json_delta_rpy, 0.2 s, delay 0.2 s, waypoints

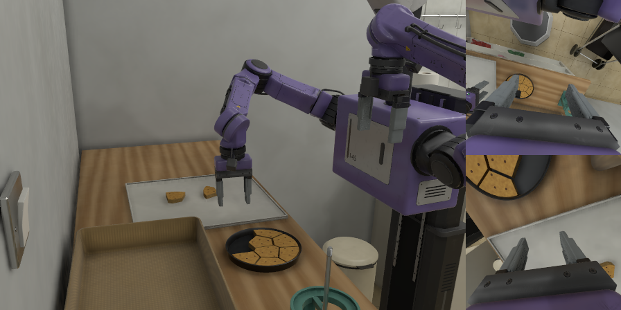R 476 -96 65, -3 1 -100, 98 -19 -3, 64. L 260 200 318, 0 0 -100, 0 100 0, 94. Base. Camera 866 954 566, -33 -89 -32, -94 34 1

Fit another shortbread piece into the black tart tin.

{"right": {"position": {"x": 6.3, "y": -71.3, "z": -0.6}, "rotation": {"roll": -0.2, "pitch": 0.7, "yaw": -1.0}}, "left": {"position": {"x": -0.2, "y": -0.6, "z": 0.6}, "rotation": {"roll": 0.1, "pitch": 0.0, "yaw": 0.0}}, "base": {"forward": -0.3, "left": 0.0, "turn_left": 0.0}}
